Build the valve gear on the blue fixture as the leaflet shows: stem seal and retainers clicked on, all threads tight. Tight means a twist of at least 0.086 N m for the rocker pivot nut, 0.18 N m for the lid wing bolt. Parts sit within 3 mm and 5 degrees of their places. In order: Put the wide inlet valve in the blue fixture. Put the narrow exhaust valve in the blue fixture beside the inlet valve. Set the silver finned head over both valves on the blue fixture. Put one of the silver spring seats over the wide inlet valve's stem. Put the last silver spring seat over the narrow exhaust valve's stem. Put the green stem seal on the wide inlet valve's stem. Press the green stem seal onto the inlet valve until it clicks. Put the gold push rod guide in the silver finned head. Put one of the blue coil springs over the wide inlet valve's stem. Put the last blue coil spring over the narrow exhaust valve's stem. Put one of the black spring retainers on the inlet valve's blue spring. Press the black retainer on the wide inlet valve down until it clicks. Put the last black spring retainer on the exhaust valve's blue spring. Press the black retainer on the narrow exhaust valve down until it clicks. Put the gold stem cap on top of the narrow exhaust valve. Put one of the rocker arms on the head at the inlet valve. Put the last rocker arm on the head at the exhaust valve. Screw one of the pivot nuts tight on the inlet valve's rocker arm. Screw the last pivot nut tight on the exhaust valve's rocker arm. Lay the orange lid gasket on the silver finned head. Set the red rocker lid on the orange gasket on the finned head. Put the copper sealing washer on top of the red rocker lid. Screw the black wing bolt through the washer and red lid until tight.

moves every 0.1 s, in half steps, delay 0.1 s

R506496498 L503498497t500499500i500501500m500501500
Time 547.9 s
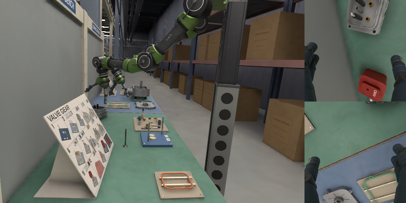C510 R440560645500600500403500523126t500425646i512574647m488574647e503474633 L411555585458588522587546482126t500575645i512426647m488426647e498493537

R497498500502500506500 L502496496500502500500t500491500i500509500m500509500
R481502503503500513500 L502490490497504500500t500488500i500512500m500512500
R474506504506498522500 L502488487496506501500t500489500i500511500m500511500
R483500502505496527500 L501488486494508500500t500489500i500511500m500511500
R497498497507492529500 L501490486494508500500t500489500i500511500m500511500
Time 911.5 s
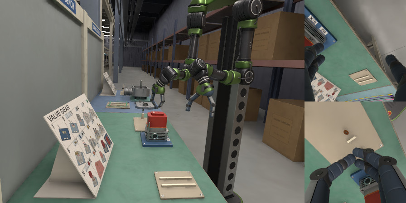C510 R515564573500600500596500470000t500492644i512504646m488505646e576506642 L568552504483598487583507445111t500565646i512437647m488437647e640506557

R504454334497388500500
R505458336497390500500
R504464340497394500500t500501500i500499500
R503470351497400500500
R501480380497418500500
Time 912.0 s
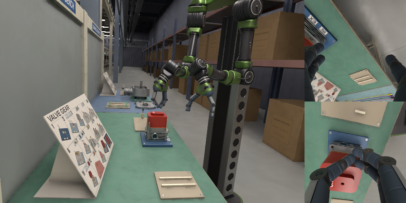C510 R517555539500600501588499547000t500492644i512504646m488504646e569502625 L568552504483598487583507445111t500565646i512437647m488437647e641506557

R502492411497438500500
R501498449497464500500
Rt500501500m500499500
hold
Ri500499500
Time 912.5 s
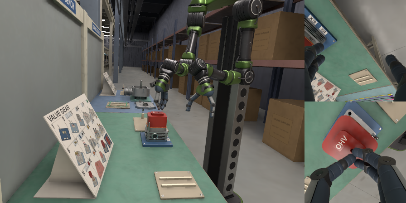C510 R517553521500600501561499579000t500492645i512503646m488504646e564497613 L568552504483598487583507445111t500565646i512437647m488437647e641506557

R500500503499500498500i500498500
hold
Rt500502499i500498499
Rm500499500
R499494514500502500500t500500499i500500499m500501500
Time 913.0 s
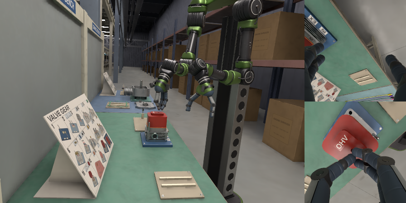C510 R517553521501600500561500579000t500493645i512503646m488504646e564497613 L568552504483598487583507445111t500565646i512437647m488437647e641506557

R496486535500506500500t500494501i500508501m500507501
R490492567500512500500t500488501i500515501m500514501
R485510601500520500500t500487501i500517500m500515500
R479534625500524500500i500512500m500511500
R477552637500526500500t500495500
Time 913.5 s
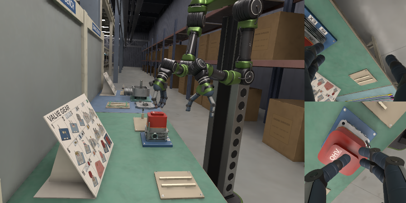C510 R515553531501600500567500575018t500481645i512517646m488517646e565500620 L568552504483598487583507445111t500565646i512437647m488437647e641506557

R476564640500526500500
R477570637500526500500
R478576636501526502500
R478578633501526502500
R480580629501526502500
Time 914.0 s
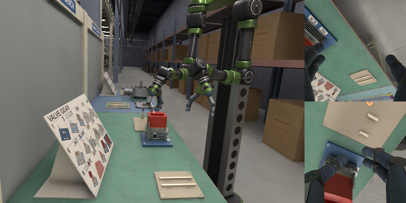C510 R509567559501600500579500561026t500478645i512521647m488521647e572505639 L568552504483598487583507445111t500565646i512437647m488437647e641506557

R480582623500524500500
R483578605500520500500
R488568580500516500500
R492548552501510502500
R498526528501506502500
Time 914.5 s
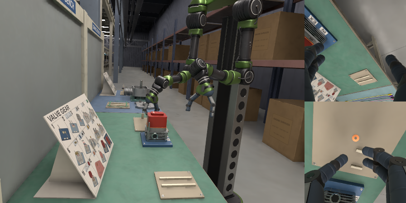C510 R505583581501600499588499548026t500478645i512521647m488521647e579506649 L568552504483598487583507445111t500565646i512437647m488437647e641506557

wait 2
R501500502
hold
R500502500
R500518500
R499538498
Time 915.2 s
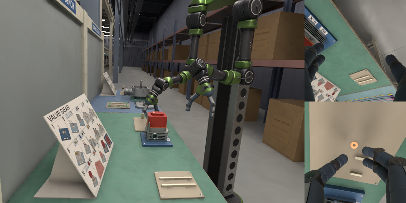C510 R505585583501600500588500547026t500478645i512521647m488521647e580506650 L568552504483598487583507445111t500565646i512437647m488437647e640506557

R500550500
R500550500
R501542502
R501532502
hold
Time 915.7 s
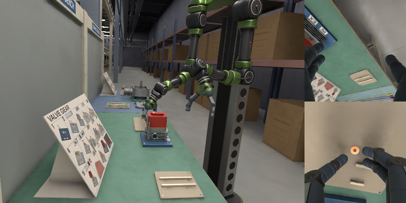C510 R505594583501600500588499547026t500478645i512521647m488521647e577506648 L568552504483598487583507445111t500565646i512437647m488437647e640506557

R501508502
hold
hold
hold
Rt500504500i500495500m500495500
hold
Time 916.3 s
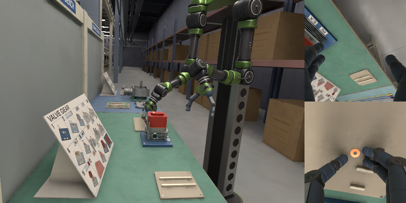C510 R504596583500600500588500547025t500478645i512521647m488521647e577506647 L568552504483598487583507445111t500565646i512437647m488437647e640506557

Rt500504500i500495500m500495500
Rt500504500i500495500m500495500
Rt500504500i500495500m500495500
Rt500504500i500495500m500495500
Rt500504500i500495500m500495500
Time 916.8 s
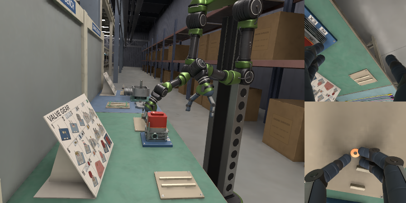C510 R504596583500600500588500547012t500484645i512513647m488513647e577506647 L568552504483598487583507445111t500565646i512437647m488437647e640506557

Rt500504500i500495500m500495500
Rt500504500i500495500m500495500
Rt500504500i500495500m500495500
Rt500504500i500496500m500496500
Rt500499500i500499500m500499500
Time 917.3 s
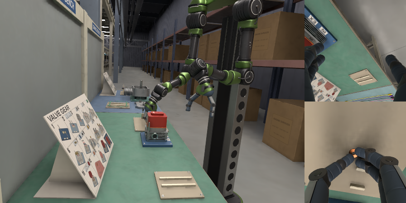C510 R505596583500600500588500547001t500489645i512508647m488506647e577506647 L568552504483598487583507445111t500565646i512437647m488437647e640506557

Rt500503499i500497499m500499499
Ri500497498m500499499
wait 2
R503496500
R504488502
R503474500
R501458502
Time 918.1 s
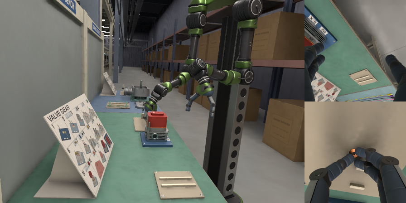C510 R505595583501600500588499547000t500490645i512508647m488504646e577506647 L568552504483598487583507445111t500565646i512437647m488437647e640506557

R501458502
R501470502
hold
hold
hold
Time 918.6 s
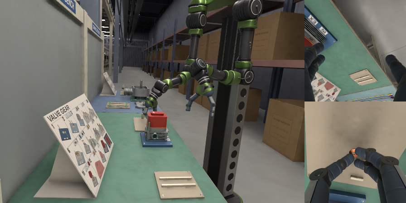C510 R505589583500600500588500547000t500490645i512508647m488504646e579506649 L568552504483598487583507445111t500565646i512437647m488437647e641506557

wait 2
R504478483498496501500
R507456462498492501500
R513430430498486501500
R519416403500482500500
R523410384500478500500
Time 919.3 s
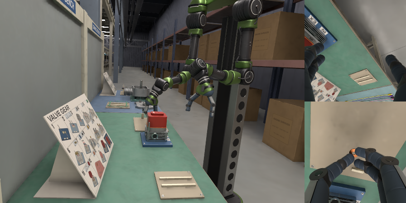C510 R505584578500600499587500550000t500490645i512508647m488504646e578506648 L568552504483598487583507445111t500565646i512437647m488437647e640506557

R525408374500476500500
R526410371500474500500
R526412368500474500500
R526416366500472500500
R526420366500472500500
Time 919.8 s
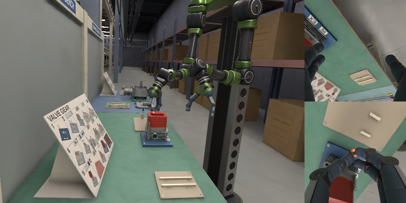C510 R510566553499600500577500564000t500490645i512508647m488504646e571505637 L568552504483598487583507445111t500565646i512437647m488437647e640506557

R526430366499472498500
R526440371499474498500
R523468392499478498500
R518492420500484500500
R510506457
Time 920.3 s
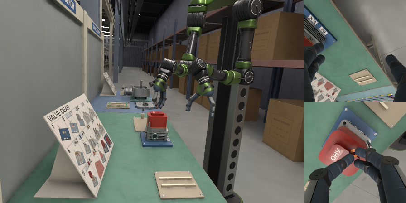C510 R515552526500600500564500577000t500490645i512508647m488504646e565499618 L568552504483598487583507445111t500565646i512437647m488437647e641506557

R505504482
hold
R501498502497500500500
hold
hold
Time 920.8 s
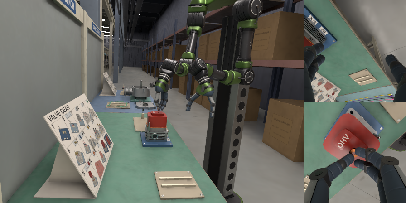C510 R517553520500600500561500580000t500490645i512508647m488504646e563496613 L568552504483598487583507445111t500565646i512437647m488437647e641506557

R500498503
R500502503
R500508503
R501516504
R500518503
R500516503
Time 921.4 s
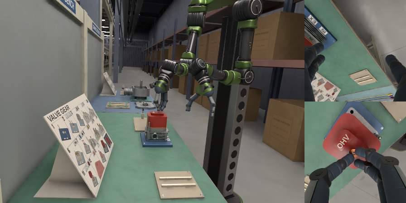C510 R517554520500600500561500580000t500490645i512508647m488504646e563497613 L568552504483598487583507445111t500565646i512437647m488437647e641506557

hold
hold
hold
hold
Rt500501499i500498499m500501500
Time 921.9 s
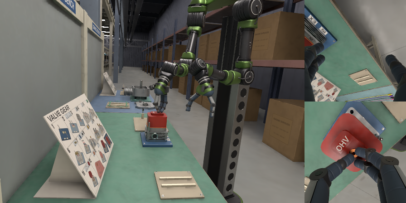C510 R517557520500600500561500580000t500490645i512508647m488504646e563496613 L568552504483598487583507445111t500565646i512437647m488437647e641506557

Rt500497500i500503500m500507501
Rt500492500i500509500m500513501
Rt500490501i500511500m500513501
Rt500493500
Rm500505500
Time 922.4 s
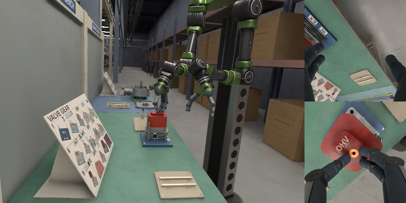C510 R517557520500600500561500580017t500482646i512516647m488516647e563496613 L568552504483598487583507445111t500565646i512437647m488437647e641506557

hold
hold
R503494503
R503486503
R503474503
R501464502
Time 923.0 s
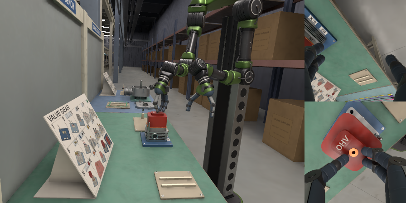C510 R517556520500600499561501580022t500480645i512519647m488519647e563497613 L568552504483598487583507445111t500565646i512437647m488437647e641506557

R500464503
hold
hold
hold
R501498502
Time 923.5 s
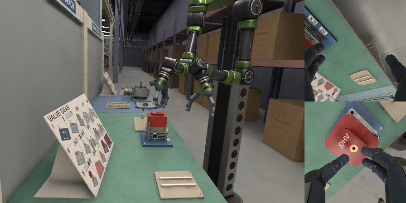C510 R517551520500600499561501580022t500480645i512519647m488519647e564497613 L568552504483598487583507445111t500565646i512437647m488437647e641506557

hold
R501498507
R494494529500506500500
R488492559500512500500
R476498598500522500500
R470506627500528500500
R463514649502532499500
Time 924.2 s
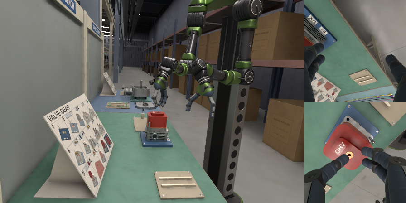C510 R515550527500600499565501576022t500480645i512519647m488519647e565499619 L568552504483598487583507445111t500565646i512437647m488437647e641506557

R461518656500534500500
R461522659500536500500
R462526658501536502500
R463528655503536500500
R463528655503534500500
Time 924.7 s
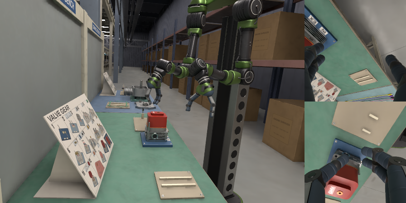C510 R506554558500600499581501558022t500480645i512519647m488519647e572505639 L568552504483598487583507445111t500565646i512437647m488437647e641506557

R461530656503534500500
R461532656501534502500
R461534656501536502500
R463536655501536502500
R464538651501534502500
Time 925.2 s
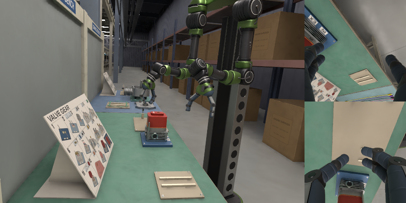C510 R498560590500600499593500537022t500480645i512519647m488519647e581506651 L568552504483598487583507445111t500565646i512437647m488437647e641506557

R466540641501532502500
R472538614501526502500
R480536587503520500500
R488524550
hold
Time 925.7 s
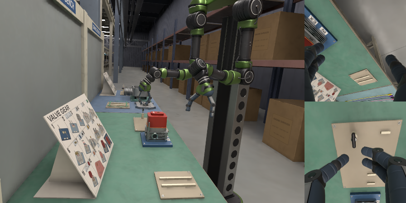C510 R491568616500600499599500516022t500480645i512519647m488519647e587506654 L568552504483598487583507445111t500565646i512437647m488437647e640506557

hold
hold
R501498502
hold
R501512502
R501536502498502501500
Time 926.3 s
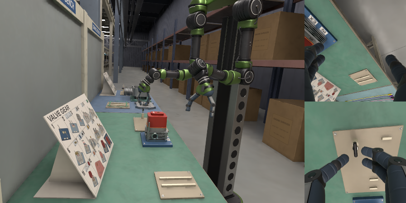C510 R490570619500600500599500514022t500480645i512519647m488519647e587506654 L568552504483598487583507445111t500565646i512437647m488437647e640506557

R503550503
R503550503
R503534503
R503518500
hold
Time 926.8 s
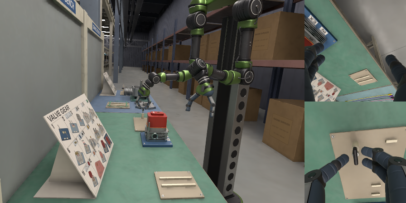C510 R490578620500600500599500513022t500480645i512519647m488519647e587506653 L568552504483598487583507445111t500565646i512437647m488437647e640506557

hold
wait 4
R502500499
hold
hold
hold
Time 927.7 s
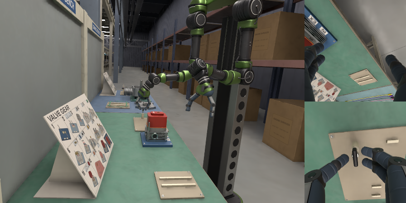C510 R490579619500600500599500513022t500480645i512519647m488519647e586506653 L568552504483598487583507445111t500565646i512437647m488437647e640506557

hold
Rt500505500i500495500m500495500
hold
Rt500505500i500495500m500495500
Rt500505500i500495500m500494500
Rt500505500i500495500m500495500
Rt500505500i500495500m500494500
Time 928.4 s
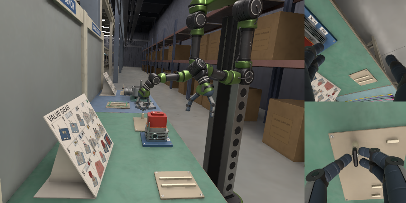C510 R490579619500600500599500513011t500486645i512514647m488514647e586506653 L568552504483598487583507445111t500565646i512437647m488437647e640506557

Rt500505500i500494500m500494500
Rt500502499i500498499m500498499
Rt500506497i500495497m500495497
R501500502t500510495i500493496m500493496
Rt500511495i500492496m500492496
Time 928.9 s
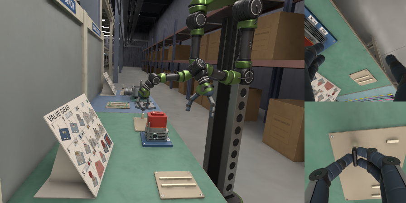C510 R490579619500600500599500513005t500489646i512510647m488510647e586506653 L568552504483598487583507445111t500565646i512437647m488437647e640506557

Ri500492497m500492497
R501494502
R501486502
R501470502
R503452500
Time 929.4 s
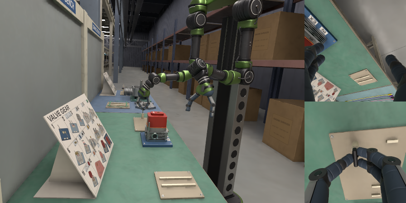C510 R490578619500600500599500513003t500490645i512510646m488510647e587506653 L568552504483598487583507445111t500565646i512437647m488437647e640506557

R503438500
R503430500
R501442502
R501462502
hold
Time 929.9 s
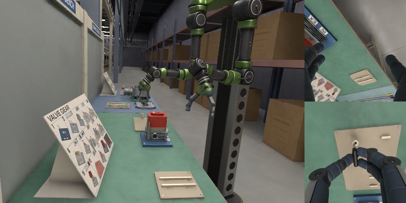C510 R490566619499600500599501513003t500490645i512510646m488510647e588506654 L568552504483598487583507445111t500565646i512437647m488437647e640506557

hold
hold
R506482476500496500500
R513466448500490500500
R523448411502482499500
R531442383500474497500
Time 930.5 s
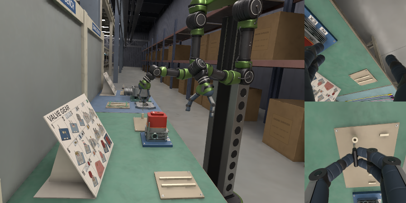C510 R491563616500600500599500515003t500490645i512510646m488510647e588506654 L568552504483598487583507445111t500565646i512437647m488437647e640506557

R535438361500470497500
R538440352500468497500
R539442347500468497500
R540444345500468497500
R540446345499468498500
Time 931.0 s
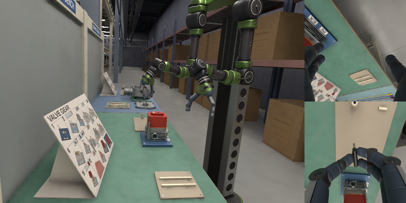C510 R497551590501600501594499534003t500490645i512510646m488510647e579506650 L568552504483598487583507445111t500565646i512437647m488437647e640506557

R540448345499466498500
R540450345499466496500
R542452344499466496500
R542456344499468496500
R542460344499468498500
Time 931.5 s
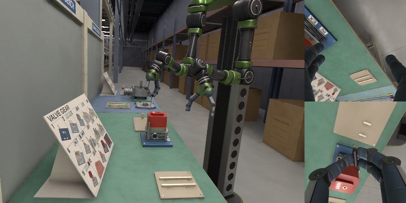C510 R506541557502600502583497555003t500490645i512510646m488510647e569504634 L568552504483598487583507445111t500565646i512437647m488437647e641506557

R540468345499468498500
R538476352499468498500
R531494380499474498500
R524508412499480498500
R515514453
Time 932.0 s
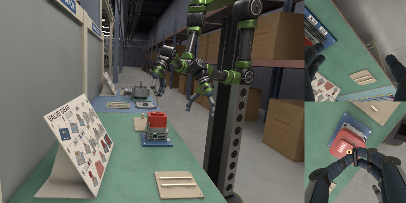C510 R514535526503600503569496572003t500490645i512510646m488510647e562496614 L568552504483598487583507445111t500565646i512437647m488437647e641506557

R507508481
hold
R501500504497500500500t500509496m500491496
hold
hold
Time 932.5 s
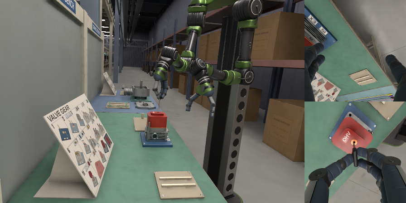C510 R515537520503600503565496576003t500490645i512510646m488510647e561494609 L568552504483598487583507445111t500565646i512437647m488437647e641506557

R501506502
R501514502
R500520503
R501520504
R501514504
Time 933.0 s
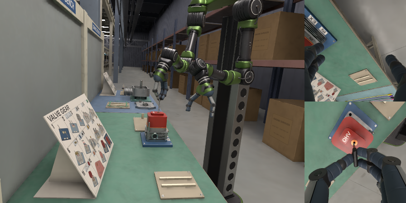C510 R515539520503600502565496576003t500490645i512510647m488510646e562495610 L568552504483598487583507445111t500565646i512437647m488437647e641506557

hold
hold
hold
R501496504
R501486504
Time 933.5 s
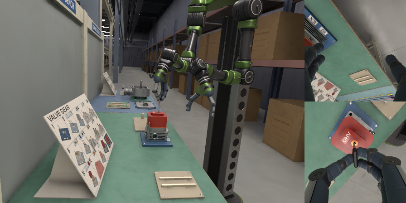C510 R515540520503600502565497576003t500490644i512510646m488510646e562495610 L568552504483598487583507445111t500565646i512437647m488437647e641506557

R501484504
hold
R503490503
hold
hold
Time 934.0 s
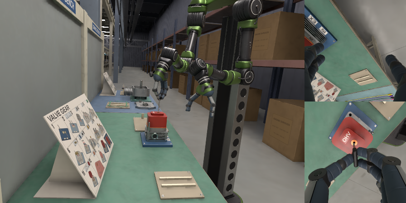C510 R515538520503600502565496576003t500490644i512510647m488510646e562495610 L568552504483598487583507445111t500565646i512437647m488437647e641506557

hold
Ri500491496
hold
R500498503
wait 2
R501506504
R501514504
R501520504
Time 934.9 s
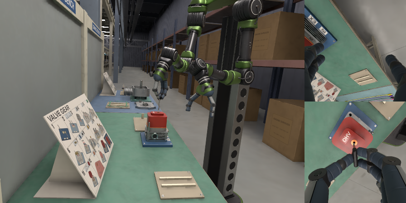C510 R515538520503600502565496576003t500490645i512510646m488510646e561495610 L568552504483598487583507445111t500565646i512437647m488437647e641506557

R500520503
R500512503
hold
hold
hold
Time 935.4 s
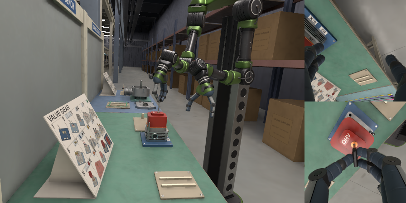C510 R515541520503600502565496576003t500490645i512510646m488510646e562495610 L568552504483598487583507445111t500565646i512437647m488437647e641506557

R503518503
R502538506
R502558506
R501562504
R503554503
R503540503
